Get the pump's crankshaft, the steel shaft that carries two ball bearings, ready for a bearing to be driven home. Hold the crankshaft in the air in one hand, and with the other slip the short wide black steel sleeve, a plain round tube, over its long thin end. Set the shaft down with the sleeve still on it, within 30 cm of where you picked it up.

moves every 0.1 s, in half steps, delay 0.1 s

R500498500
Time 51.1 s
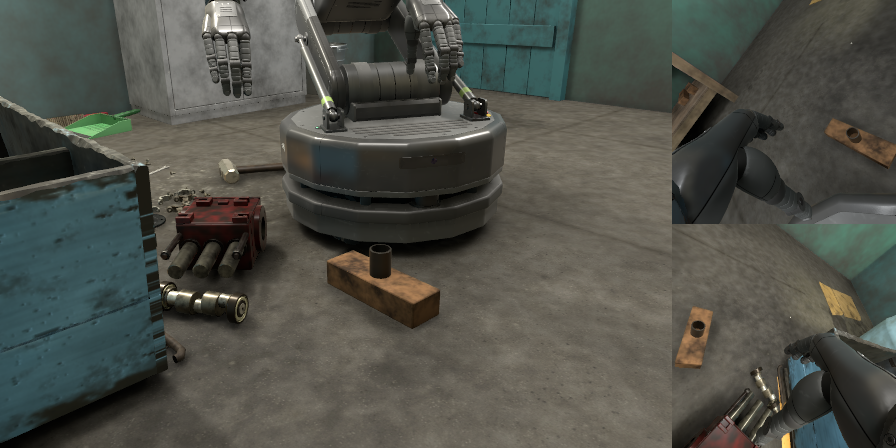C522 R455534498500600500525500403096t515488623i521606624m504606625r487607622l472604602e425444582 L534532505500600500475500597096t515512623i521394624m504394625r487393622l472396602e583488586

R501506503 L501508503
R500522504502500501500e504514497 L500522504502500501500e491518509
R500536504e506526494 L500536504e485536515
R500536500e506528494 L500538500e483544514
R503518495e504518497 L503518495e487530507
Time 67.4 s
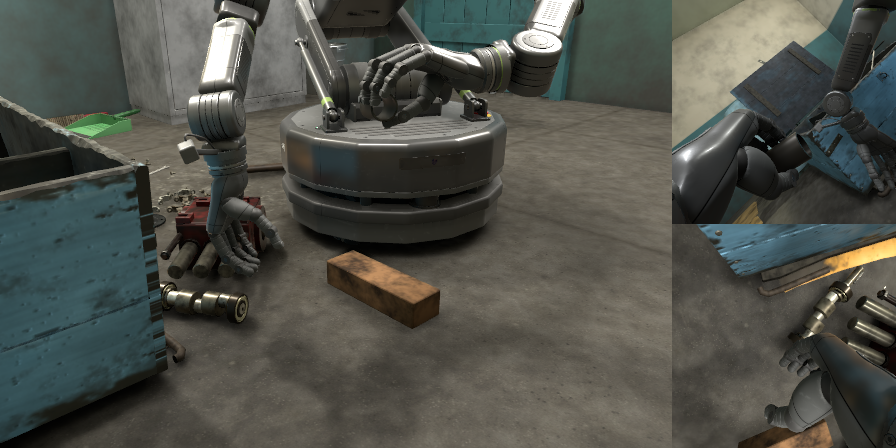C522 R466593448567571478431571517054t515512624i521581625m504582626r488582622l473584609e456498522 L512536442429565474566575507031t515472624i520426625m504426625r488432622l472430609e595491516

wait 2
R499498502
hold
Rt513505501i501509500m500503500
Rt539526495i502527495m500521502r499510500l499502499
Rt552549480i504544486m500546495r498527498l495512496
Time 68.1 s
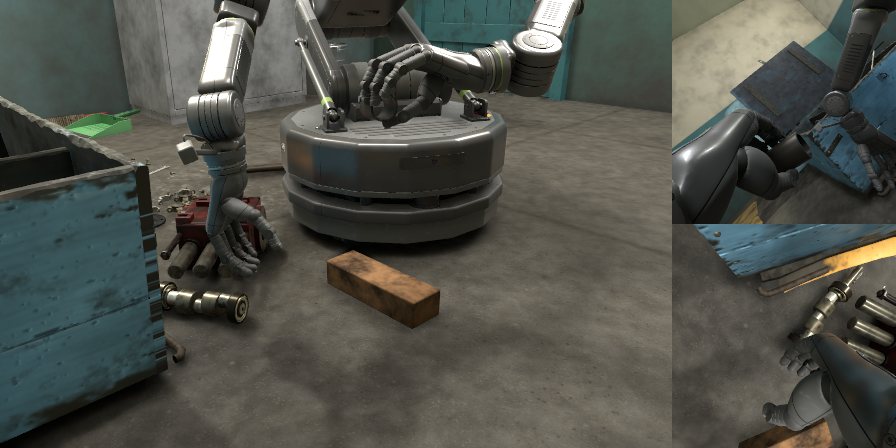C522 R466593448567571478431571516056t532520625i522593625m504589627r487585622l472585609e456497522 L512536442429565474566575507031t515472624i520426625m504426625r488432622l472430609e595491516

Rt539565463i504545478m500560480r496547488l492523490
Rt504567455i504533478m500547476r496548478l490530483
Rt486545469m500524482r497532479l492525481
Rt484521486i501507492m500508492
Rt491506498r499505494
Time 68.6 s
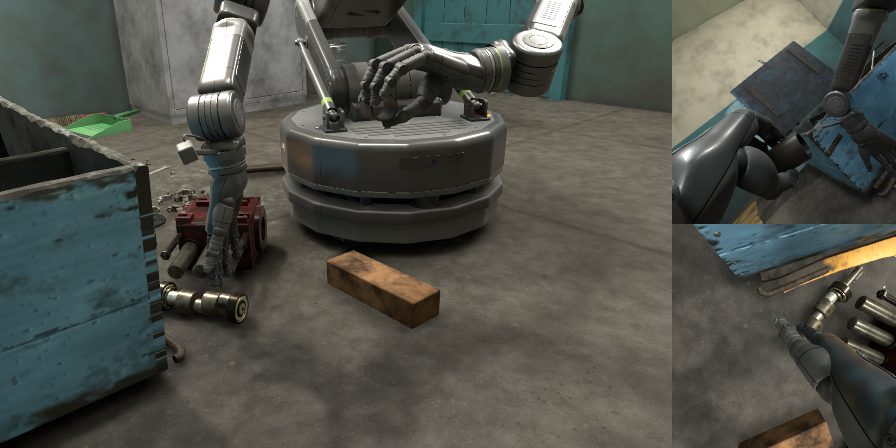C522 R466593448567571478431571516030t559602575i527642598m504653603r483643599l460621587e456497522 L512536442429565474566575507031t515472624i520426625m504426625r488432622l472430609e595491516

R500498500t496502500l500502497
R500510500i500501499
R500526500t498501499r500501500l500501499 Lt501481494i500512497
R502536501t501500499
R502538501t500500499
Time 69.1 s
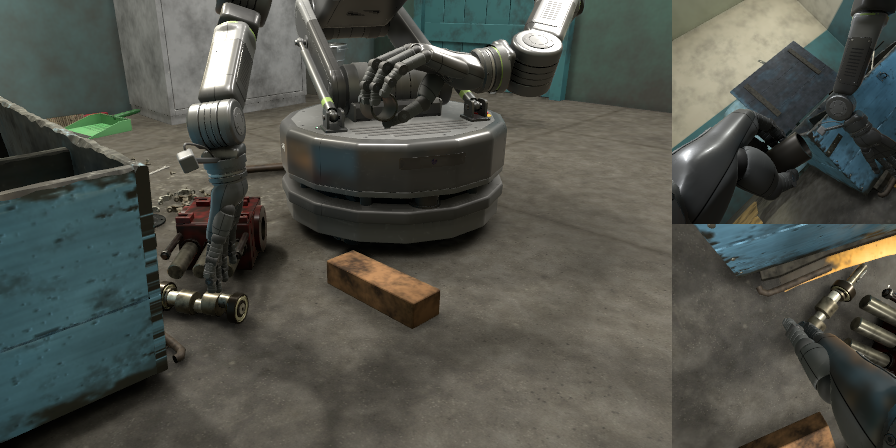C522 R466598448568570478431571516030t556604575i527644597m504653602r482646597l460623585e458498518 L512536442429565474566575507031t515472624i521427625m504427625r488432622l472430609e595491516

R501534503
R502528505
R500522504r501501499
R502518501
R506510497497500501500r504501499
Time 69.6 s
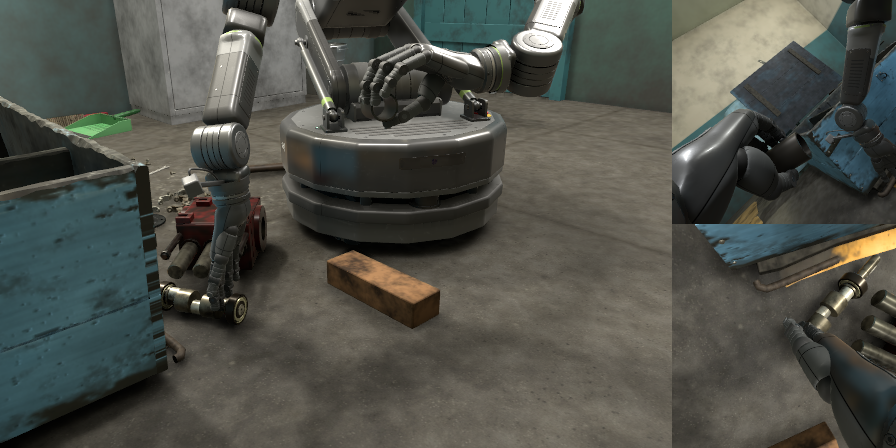C522 R466606449567571478431570517030t556604574i527644597m507654602r477645598l460623585e462497510 L512536443429565474566575508031t515472624i521427625m504427625r488432622l472430609e595491516

R513504493496500500500m497500500r505501499
R523498487494502499500m496499500r506500500
R536492481489504499500m495499501r506500500
R550490480487504499500m494498503r507499501
R561490481484504500500m494498502r508497503
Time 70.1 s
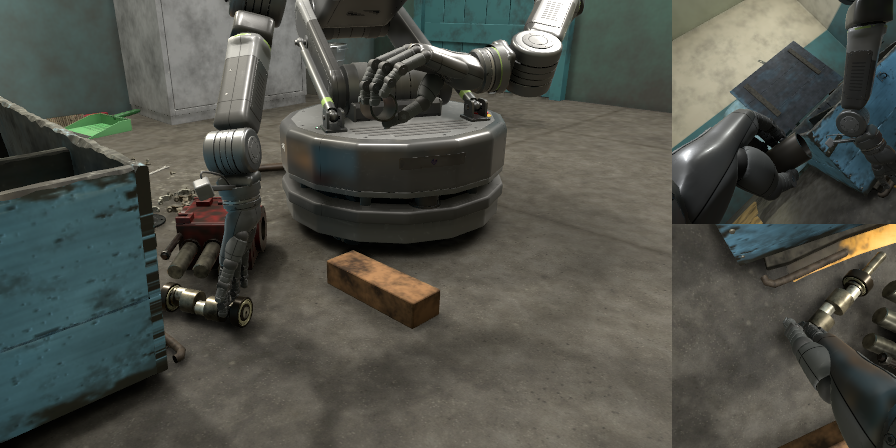C522 R473606446566570473431570515031t556604574i527644597m508656599r477647594l460623585e466498511 L512536442429565474566575507031t515472624i521427625m504427625r488432622l472430609e595491516

R567490494484498500500m493497504e521510528
R572490510483492502500m492497503r509498503e519510540
R567492528484484500500m492498502r509499501
R562494541485478499500m491498502r510499502
R555498553489474499500m491498502r510499502
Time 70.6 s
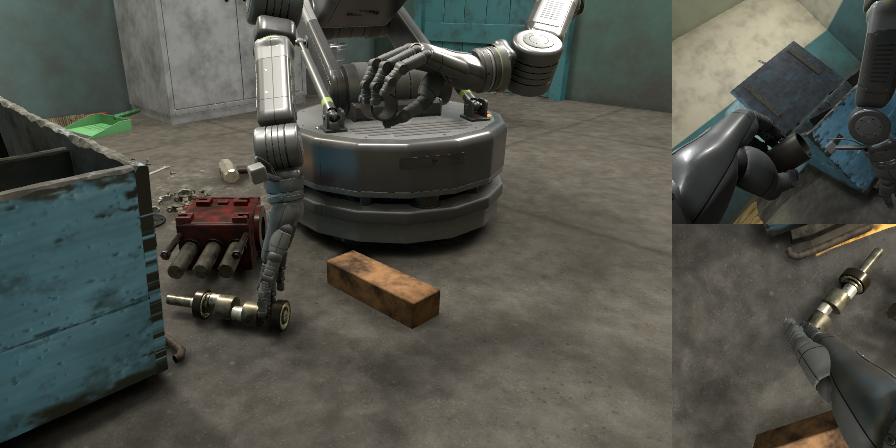C522 R490604449568567470429571497030t556604574i527644597m507654602r481646596l460623585e470501522 L512536442429565474566575507031t515472624i521427625m504427625r488432622l472430609e595491516

R551498560492470498500m490498502r509497504
R545498564494468499500m489497502r509496504
R540498565496468498500r509496504
R535498569497468496500m488498501r510497503
R529498568497468496500m488498502r510497504
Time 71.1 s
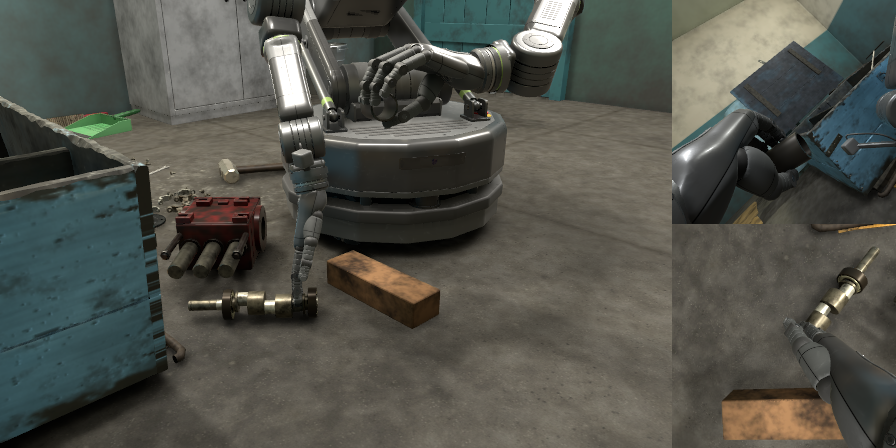C522 R502604467575566488434570472029t556604574i527644597m507652603r482644598l460623585e468501534 L512536442429565474566575507031t515472624i521427625m504427625r488432622l472430609e595491516

R524498564497472496500m487497502
R519498554499476497500m486498501r510497503
R511498542499482497500r509498502
R503492531499486497500m486498501r508498501
R494478519501492498500m486498501 Lt501481495m500509498
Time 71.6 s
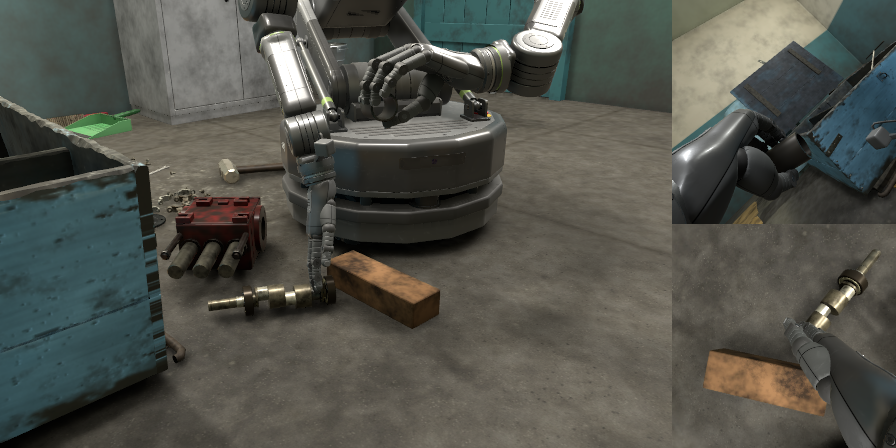C522 R505603479576565501441569459029t556604574i527644597m500651604r488643599l460623585e463499540 L512536442429565474566575508031t515472624i521427625m504427625r488432622l472430609e595491516

R487466511501494498500m491499501r505499501e463488514
R485460499499492502500m498500500r501500500
R482468495497486505500m502502498r498502498
R480482491492478510500m503502498r497502498
R478496490491470513500m503502499r497502498
